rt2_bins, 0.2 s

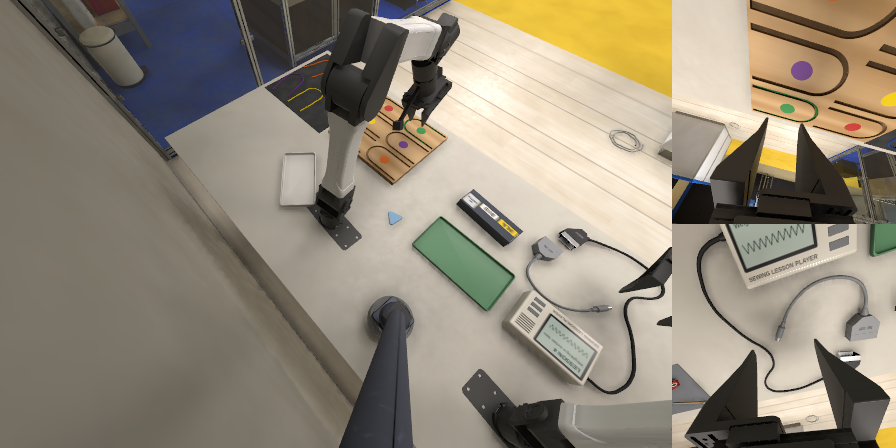R 401 -292 119, 0 3 -100, 2 100 3, 75. L 436 361 104, 44 -5 -90, -9 99 -10, 40. Camera -122 48 623, 26 34 -90, 79 -62 0

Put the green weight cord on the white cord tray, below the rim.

0 128 128 128 128 128 128 0 141 132 105 130 109 131 119
